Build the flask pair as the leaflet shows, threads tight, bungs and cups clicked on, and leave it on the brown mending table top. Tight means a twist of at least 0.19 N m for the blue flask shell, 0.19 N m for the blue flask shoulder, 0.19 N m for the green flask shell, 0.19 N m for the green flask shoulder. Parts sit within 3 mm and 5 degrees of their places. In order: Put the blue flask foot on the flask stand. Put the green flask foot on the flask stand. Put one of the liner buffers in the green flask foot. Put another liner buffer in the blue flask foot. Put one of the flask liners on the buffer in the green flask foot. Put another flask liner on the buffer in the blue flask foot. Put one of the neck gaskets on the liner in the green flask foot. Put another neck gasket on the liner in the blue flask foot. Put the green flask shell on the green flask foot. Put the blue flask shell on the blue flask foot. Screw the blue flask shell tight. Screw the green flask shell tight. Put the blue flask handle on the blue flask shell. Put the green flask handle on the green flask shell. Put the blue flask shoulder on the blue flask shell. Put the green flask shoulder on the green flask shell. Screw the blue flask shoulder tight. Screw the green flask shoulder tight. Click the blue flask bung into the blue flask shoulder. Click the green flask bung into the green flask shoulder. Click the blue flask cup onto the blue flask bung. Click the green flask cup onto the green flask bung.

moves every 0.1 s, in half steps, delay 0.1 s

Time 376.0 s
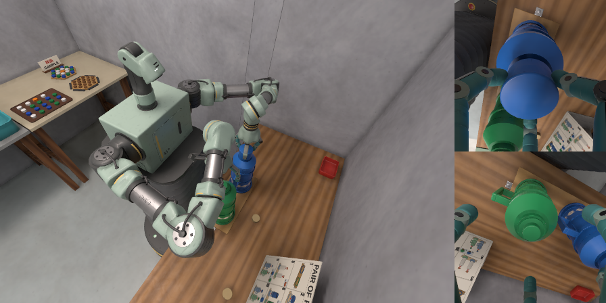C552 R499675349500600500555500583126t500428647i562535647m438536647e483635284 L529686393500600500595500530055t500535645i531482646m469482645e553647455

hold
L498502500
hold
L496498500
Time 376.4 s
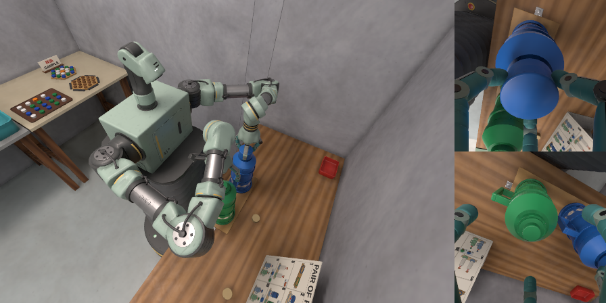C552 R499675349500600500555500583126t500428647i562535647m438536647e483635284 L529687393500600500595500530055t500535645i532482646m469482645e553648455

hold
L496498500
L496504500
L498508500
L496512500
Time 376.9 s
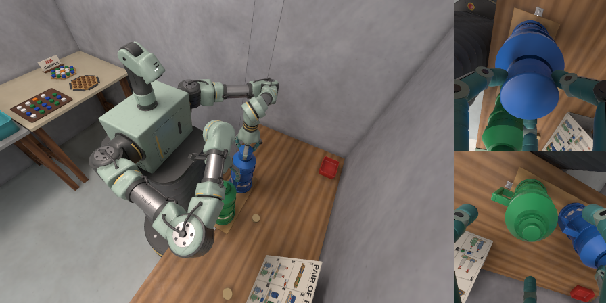C552 R499675349500600500555500583126t500428647i562535647m438536647e483635284 L529688393500600500595500530055t500535645i532482646m469482645e553648455

L498512500
L496512500
L496512500
L496516500
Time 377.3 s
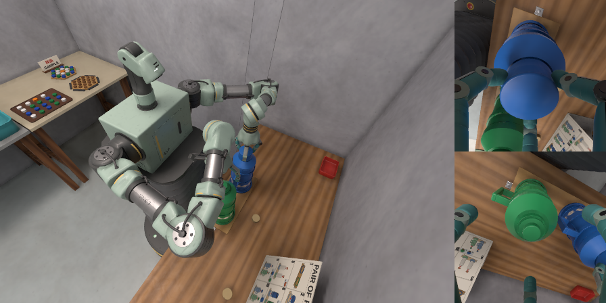C552 R498675349500600500555500583126t500428647i562535647m438536647e483635284 L529689393500600500595500530055t500535645i532482645m469482645e553649456

L498520500502500500500i463520481
L498522500
hold
hold
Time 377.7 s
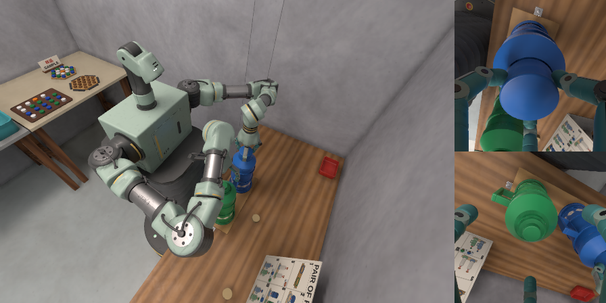C552 R498675349500600500555500583126t500428647i562535647m438536647e483635284 L529690393501600500595499530055t500534645i532482645m469482645e553649456

hold
Rt500509500i493496500m507496500 L496510500t500485495i480512493m519511493
Rt500513500i490494500m510494500 L496502500t500501500i499500500m501500500
Ri490494500m510494500 Lt500501500i501499500m499499500
Rt500506500i490494500m510494500 L498502500500500500500t500502500i502499500m498499500
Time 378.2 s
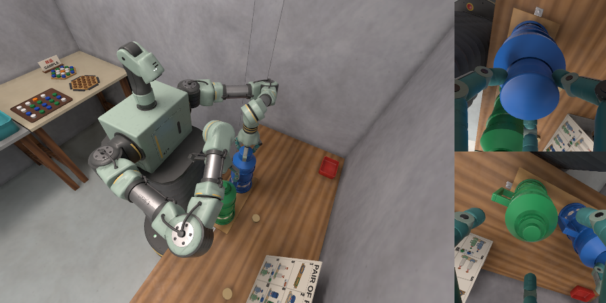C552 R499675349500600500555500583108t500438647i554531647m446531647e483635284 L529690393500600500595500530058t500536645i533481645m468482645e553649455

Rt500503500i491495500m510495500 Lt500503500i502499500m498499500
R494500496t500504500i496498500m504498500 L496494502t500508501i506496501m493496501
R493512474t500506500i496498500m504498500 L496470502t500510501i509494501m491495501
R495528444t500499500i496498500m504497500 L500444506500498500500t500508501i507496501m493496501
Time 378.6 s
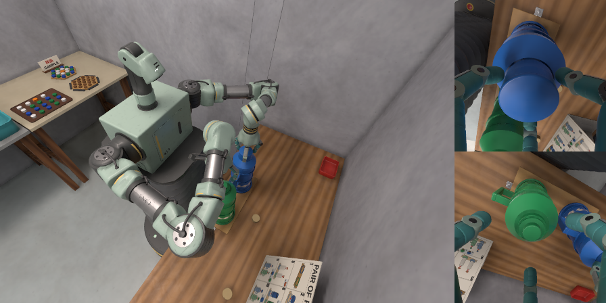C552 R499675349500600500555500583092t500444647i546526647m455526647e483635284 L529690393500600500595500530069t500542646i537478646m463479646e553650455

R496548412t500509499i482489497m518489497 L517428529500492500500i503498500
R495560388t500503500i499500500m501500500 L535432556500484500500t500502500
R496566378t500504500 L554450585500478500500t500501500
R494568376i508505501m492505501 L565470601500476500500
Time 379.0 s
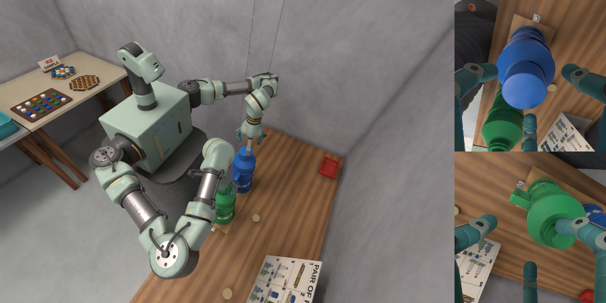C552 R499683335500600501555499583075t500450647i537522646m463522646e474639274 L533680398500600500594500535081t500548646i542475646m458476646e552643460

R494568376 L569484609500478500500
R496570376 L567490607500478500500
R496570374498498500500 L558492591500482500500
R496570372 L545492570502484500500
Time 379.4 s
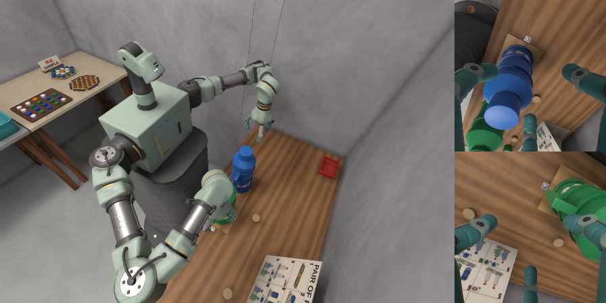C552 R498695314500600501555499583083t500450647i543525647m457525647e457645261 L544677415500600499588500547081t500549646i542475646m458476646e544640480

R494570372 L526494541
R494570372
R494570374
R496568374
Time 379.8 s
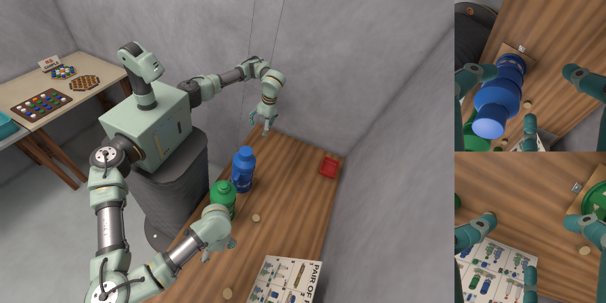C552 R498706294499600501555500584083t500450647i543525647m457525647e441650254 L549677422499600500586500552081t500549646i542475646m458476646e539640488

R496568374
R496568374
R496570374 L498498502
R496570374
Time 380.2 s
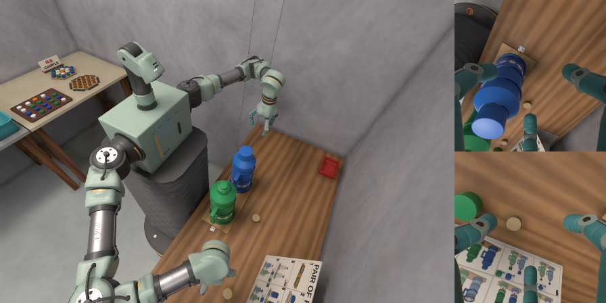C552 R498718273499600501555500584084t500450647i543525647m457525647e431654252 L549677422500600500586500552081t500549646i542475646m458476646e539639488

R496568374
R494568376498498498500
R496568380
R495570388
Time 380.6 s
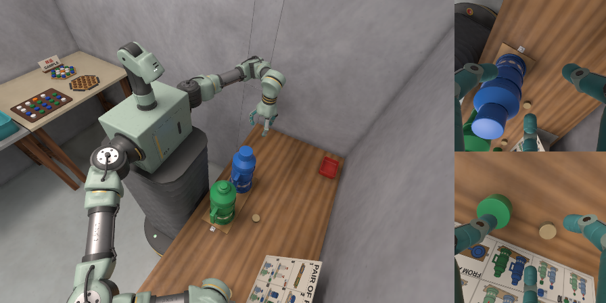C552 R497730252500600501554500584084t500450647i543525647m457525647e428659252 L549677422500600500586500552081t500549646i542475646m458476646e539639488

R496568412
R497560442
R497542472
hold
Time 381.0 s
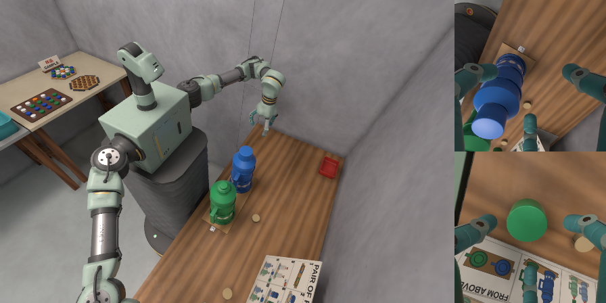C552 R497741238500600501554500584084t500450647i543525647m457525647e430664253 L549677422500600501586500552081t500549646i542475646m458476646e539639488

hold
hold
hold
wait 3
R500496502
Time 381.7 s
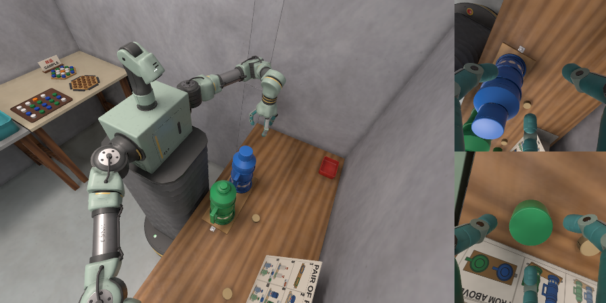C552 R497743237500600500554500584084t500450647i543525647m457525647e430665254 L549677422500600500586500552081t500549646i542475646m458476646e539639488

L498498500
hold
R500496502
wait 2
R498522502 L498498502
R496548502
R496566502
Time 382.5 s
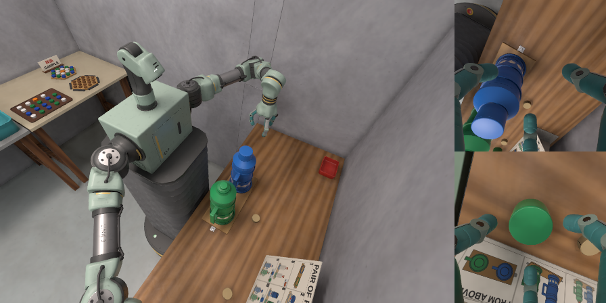C552 R497744237500600500554500584084t500450647i543525647m457525647e431665254 L549677422500600500586500552081t500549646i542475646m458476646e539639488

R496564502
R498544502500500500500
hold
hold
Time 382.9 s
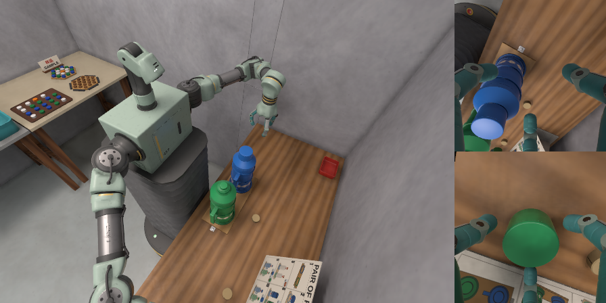C552 R497754237500600500554500584084t500450647i543525647m457525647e433671256 L549677422500600501586500552081t500549646i542475646m458476646e539639488

hold
hold
Rt500508500i493496500m507495500
Rt500512500i490494500m510494500
Rt500512500i490494500m510494500
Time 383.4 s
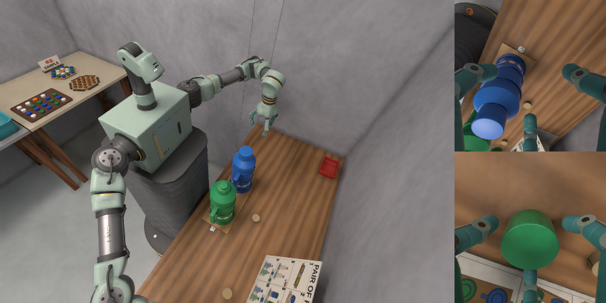C552 R497755237500600500554500584076t500454647i540523647m460523647e433672256 L549677422500600500586500552081t500549646i542475646m458476646e539639488

hold
Rt500509498i489494498m511494498
Rt500519494i476486491m524486491
Rt500530488i464479481m536479481
Rt500531486i462478478m537479478
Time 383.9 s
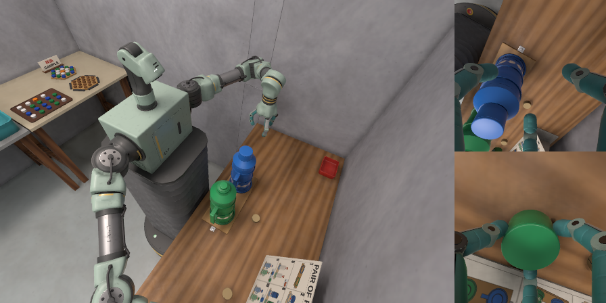C552 R497755237500600500554500584056t500464646i532519646m469518646e433671256 L549677422500600500586500552081t500549646i542475646m458476646e539639488

Rm536479479
Rt500530487i463478479
R498480506500496500500i463477479
R499452516500492500500
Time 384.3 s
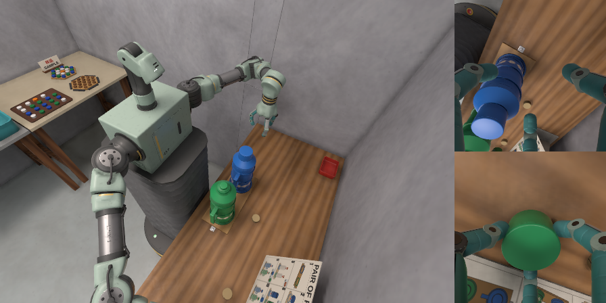C552 R497755237500600500554500584055t500465646i531519646m470518646e433671256 L549677422500600500586500552081t500549646i542475646m458476646e539639488

R500424540500484500500
R503410572500476500500
R503406598500470500500 L498498502
R507408614500466500500
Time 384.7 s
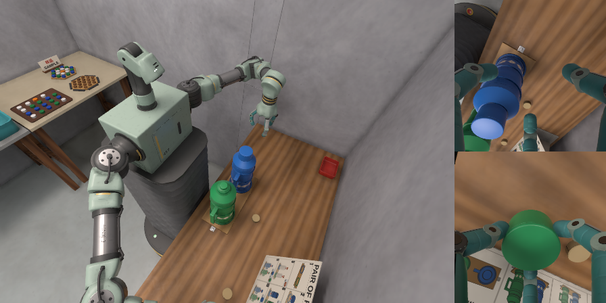C552 R497744244500600500546500589055t500465646i531519646m470518646e430666254 L549677422500600501586500552081t500549646i542475646m458476646e539639488

R506408618500466500500
R506410620500464500500
R506410622502466502500
R506412622502466502500
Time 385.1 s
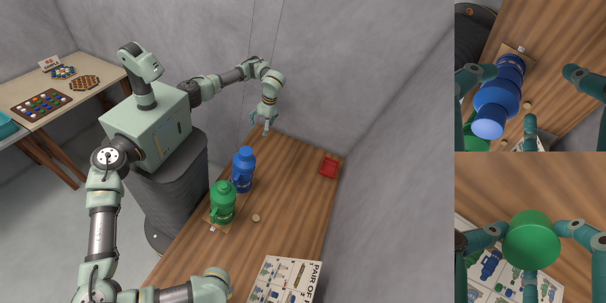C552 R499729263500600499527501596055t500465646i531519646m470518646e429660252 L549677422500600500586500552081t500549646i542475646m458476646e539639488

R506410622502466502500e550456506
R506410620500466500500e554452509
R504410620500466500500
R504412620502466500500
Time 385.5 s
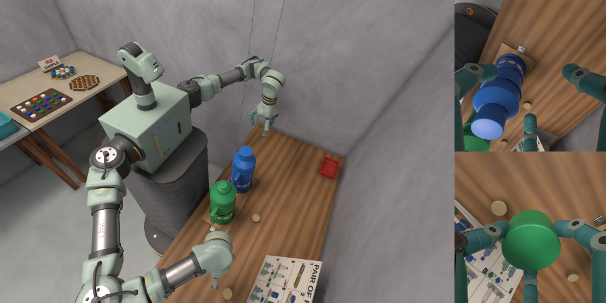C552 R500715283500600499508501600055t500465646i531519646m470518646e435653253 L549677422500600501586500552081t500549646i542475646m458476646e539640488

R506412622502466500500
R506410620502466500500
R506410620500466500500
R506410620500466500500
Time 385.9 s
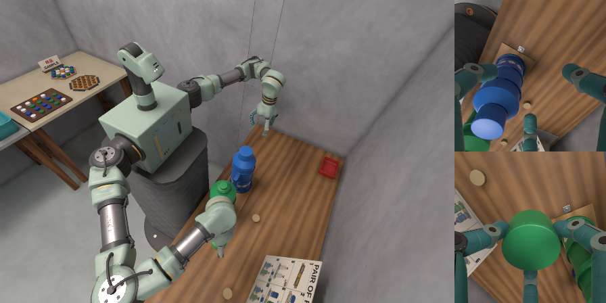C552 R501700303500600500489500599055t500465646i531519646m470518646e446645256 L549677422500600500586500552081t500549646i542475646m458476646e539640488

R504412620500466502500
R504412620502464502500
R504414622502464500500i464476478
R506420624502466500500
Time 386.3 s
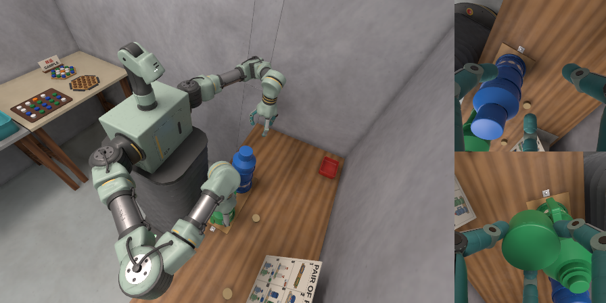C552 R503686323500600499470500595055t500465646i531519646m470518646e461636264 L549677423500600500586500552081t500549646i542475646m458476646e539640488

R504440626500466500500
R506472628500468500500
R503508608502472500500
R501540570502480500500
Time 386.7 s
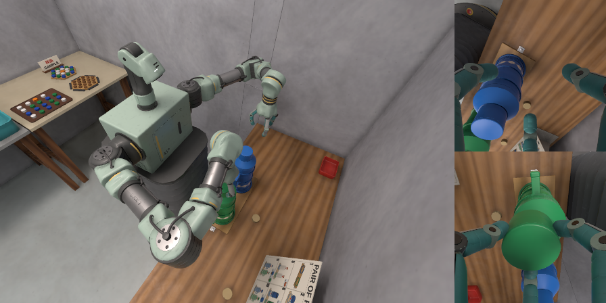C552 R504678343500600499452501588055t500465646i532519646m470518646e476628278 L549677423500600500586500552081t500549646i542475646m458476646e539640488

R498546532
R496534508
hold
hold
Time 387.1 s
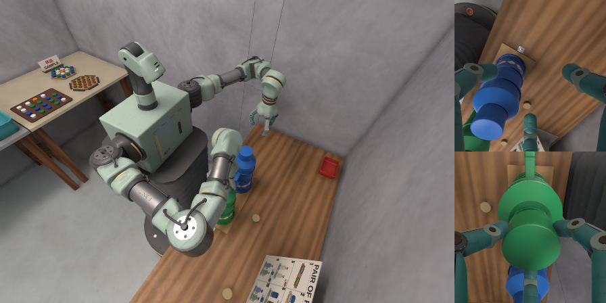C552 R505684350500600500447500585055t500465646i532519646m470518646e482632284 L549677423500600500586500552081t500549646i542475646m458476646e539640488

hold
hold
R498500498
R496502496
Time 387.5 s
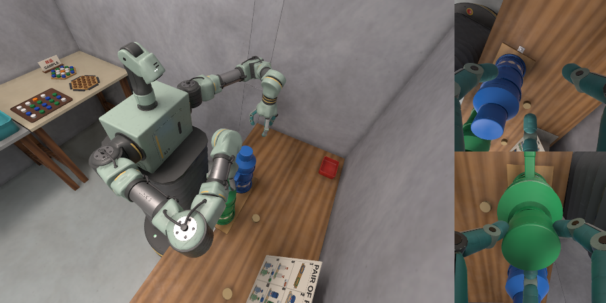C552 R504684350500600500447500585055t500465646i532519646m470518646e483633284 L549677423500600500586500552081t500549646i542475646m458476646e539640488

R496504496500500498500
R496506498
R496508498
R496508500
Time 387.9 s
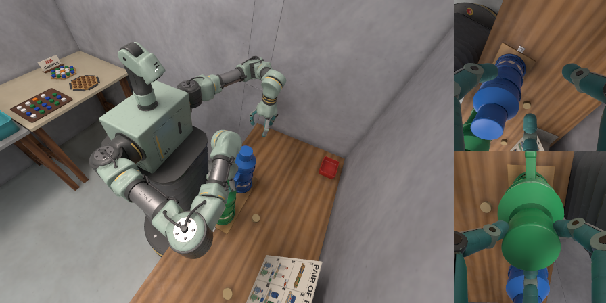C552 R505686350500600500447500585055t500465646i532519646m470518646e482633283 L549677423500600500586500552081t500549646i542475646m458476646e539640488

R496508500
R498508500
hold
hold
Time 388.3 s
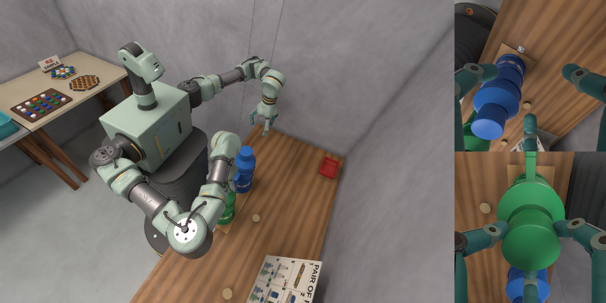C552 R504687350500600500447500585055t500465646i531518646m470518646e482634283 L549677423500600500586500552081t500549646i542475646m458476646e539640488

hold
R496496498500500500500
R496490498
hold
hold
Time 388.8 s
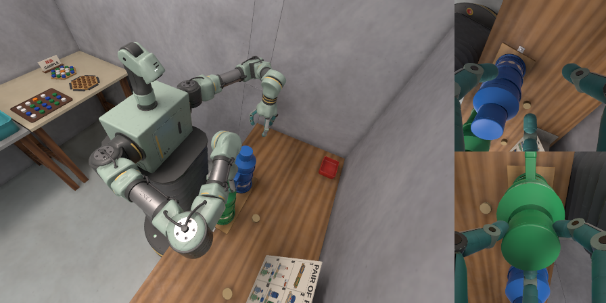C552 R504687350500600500447500585055t500465646i531518646m470518646e483634284 L549677423500600500586500552081t500549646i542475646m458476646e539640488

hold
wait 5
R496498498
hold
hold
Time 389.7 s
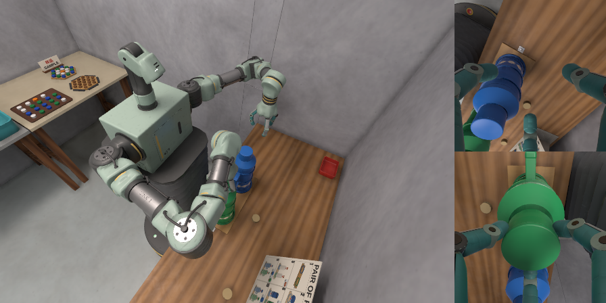C552 R504686349500600500447500585055t500465646i531518646m470518646e482634283 L549677423500600500586500552081t500549646i542475646m458476646e539640488

R496500498
R496504498
R496508498
R496508500
R496506500
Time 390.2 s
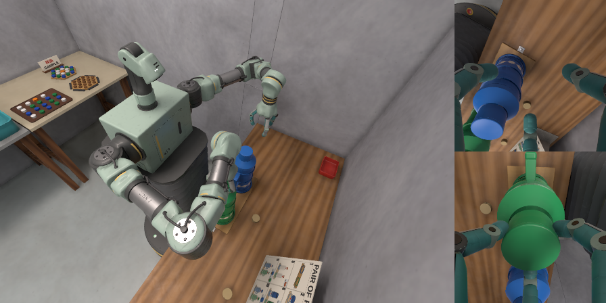C552 R504687349500600500447500585055t500465646i531518646m470518646e482634283 L549677423500600500586500552081t500549646i542475646m458476646e539640488

hold
hold
R496498500
R496492500
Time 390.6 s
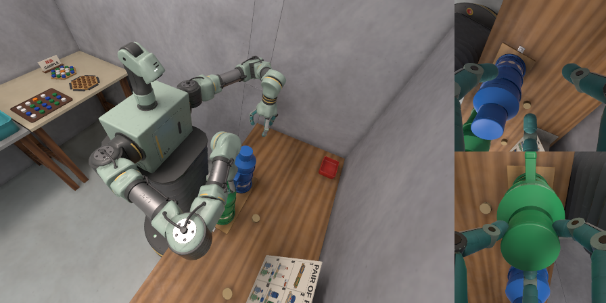C552 R504687349500600500447500585055t500464646i532518646m470517645e482634283 L549677423500600500586500552081t500549646i542475646m458476646e539640488

R496490500
hold
hold
hold
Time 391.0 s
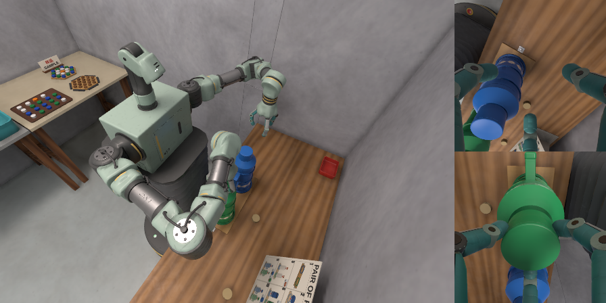C552 R504686349500600500447500585055t500464646i532518646m470517645e482634283 L549677423500600500586500552081t500549646i542475646m458476646e539640488

hold
R496500500
R498504500
R496508500
R496508500
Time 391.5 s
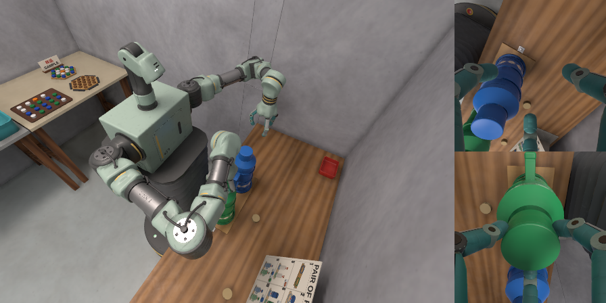C552 R504686349500600500447500585055t500464646i532518646m470517645e482634283 L549677423500600500586500552081t500549646i542475646m458476646e539640488

R496506500
hold
hold
R498498498
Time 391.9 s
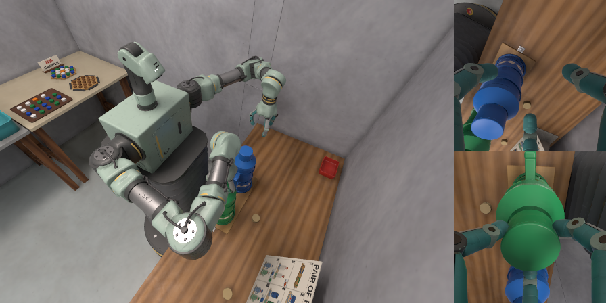C552 R504687349501600500447500585055t500464646i532518646m470517645e482634283 L549677423500600500586500552081t500549646i542475646m458476646e539640488

R498492498
R498490500
hold
hold
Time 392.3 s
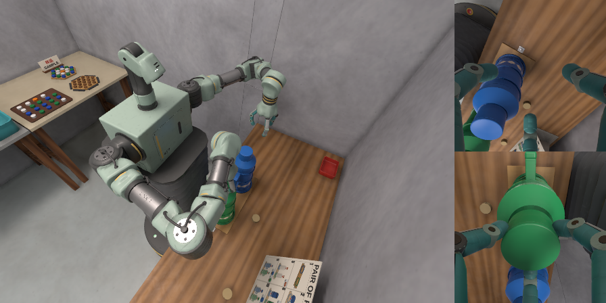C552 R504686349500600500447500585055t500464646i532518646m470517645e482634283 L549677423500600500586500552081t500549646i542475646m458476646e539640488

hold
Rt500530488m534478480
hold
hold
R498500500
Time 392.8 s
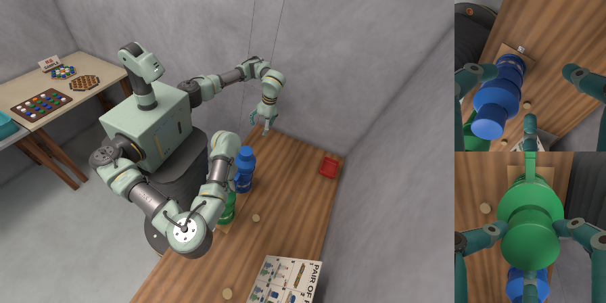C552 R504686349500600500447500585055t500464646i532518646m470517645e482634283 L549677423500600500586500552081t500549646i542475646m458476646e539640488

R498504500
R498506500
R496506498
R496506498
hold
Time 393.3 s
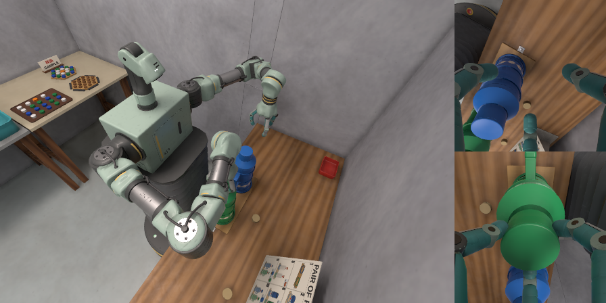C552 R504687350500600500447500585055t500464646i532518646m470517645e482634283 L549677423500600500586500552081t500549646i542475646m458476646e539640488

hold
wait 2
R496500500
R496504500
R498508500
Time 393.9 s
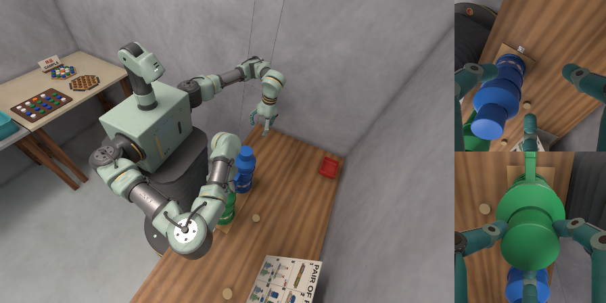C552 R504688349500600500447500585055t500464646i532518646m470517645e482635283 L549677423500600500586500552081t500549646i542475646m458476646e539640488

R498512500
R498512500
R496512500
R496514500
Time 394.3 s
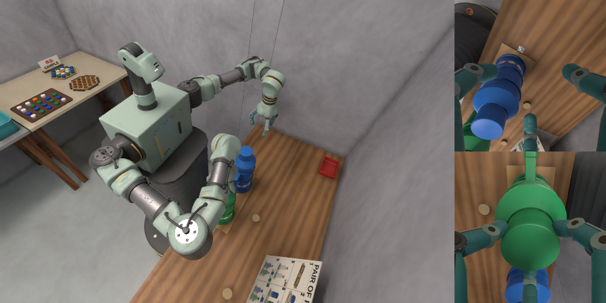C552 R504689350500600500447500585055t500464646i532518646m470517645e483636283 L549677423500600500586500552081t500549646i542475646m458476646e539640488

R496518498m534479481
R496522498
R496524498t500531487i463479480m536480480
hold
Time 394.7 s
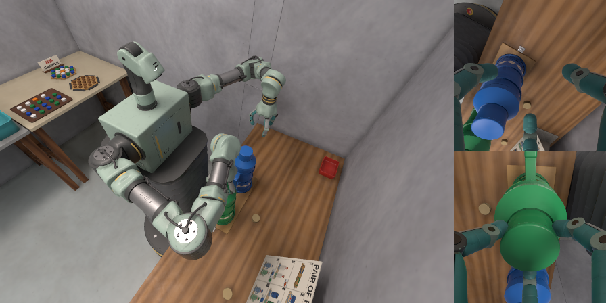C552 R504690350501600500447501585055t500464646i531518645m470517645e483636283 L549677423500600500586500552081t500549646i542475646m458476646e539640488

hold
R498512498t500524491i471483487m528484487
R496504498t500508498i489494497m510494497
Rt500499500i500500501m500500501
Rt500498500i501500500m499500500
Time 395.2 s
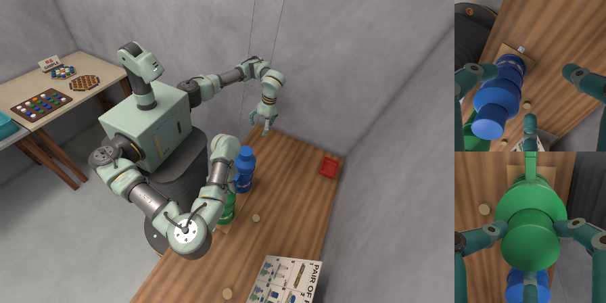C552 R504690350501600500447501585056t500464646i532518645m470518645e483636283 L549677423500600500586500552081t500549646i542475646m458476646e539640488

Rt500497500i502501500m498501500
R496498500t500496500i502501500m497501500 L500496502
R496472500t500489500i509505500m489506500 L519496515500496500500
R494446496t500491501i509505501m490506501 L547494528500490500500
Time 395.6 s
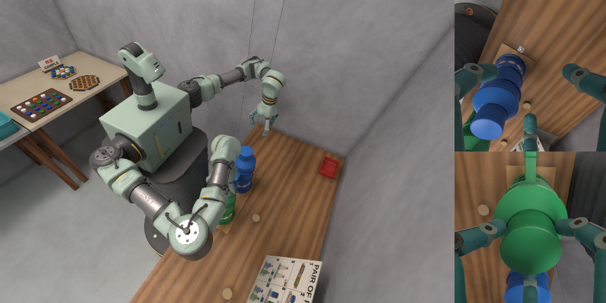C552 R504691349500600500447500585062t500460646i535520646m467519646e483637283 L550677423500600500586500552081t500549646i542475646m458476646e539640488

R483420481500504500500i506503501m493504501 L576494546500484500500
R468410462500508500500 L594494554500480498500
R451414440500512500500 L590494552500482498500
R438426423500512500500 L572494543500486498500
